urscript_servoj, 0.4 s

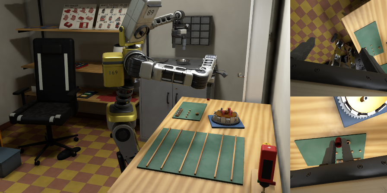R joints 79 20 -76 87 -101 99 -97, 471 -55 122, -1 1 -100, -32 -95 -1, 16. L joints 149 60 -124 99 -61 105 -125, 378 331 351, 0 0 -100, 35 -94 0, 110. Torso joints 468. Base. Camera -76 -1640 640, 11 95 -30, 99 -12 -1
servoj([1.3755, 0.3490, -1.3335, 1.5112, -1.7564, 1.7223, -1.6861]) # right
rq_move(219) # right
servoj([2.6032, 1.0557, -2.1578, 1.7352, -1.0585, 1.8394, -2.1796]) # left
rq_move(0) # left
set_torso([0.468])
set_base([0.000, 0.000, 0.0000])

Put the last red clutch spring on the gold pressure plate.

servoj([1.3717, 0.4970, -1.3153, 1.4326, -1.7638, 1.7013, -1.7035]) # right
rq_move(238) # right
set_base([0.000, 0.000, -0.0001])
